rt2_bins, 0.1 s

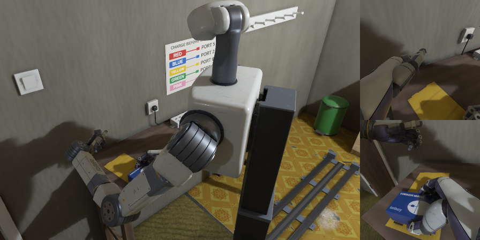R 392 -76 36, 29 72 -63, 95 -27 13, 68, tips 15 5 124, 21 89 125, 4 88 126, -13 86 122, -28 85 109. L 565 -63 123, -35 -57 -74, -78 62 -10, 0, tips 65 -96 80, 23 -80 105, 5 -84 111, -13 -78 106, -31 -68 91. Base. Camera -90 723 905, 30 -79 -54, -93 -36 0

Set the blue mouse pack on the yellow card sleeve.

0 128 128 130 128 128 128 0 128 123 128 128 132 128 128 133 128 128 133 128 128 134 126 127 122 122 135 123 127 255 128 128 128 128 128 128 128 128 128 128 128 128 128 128 128 128 128 128
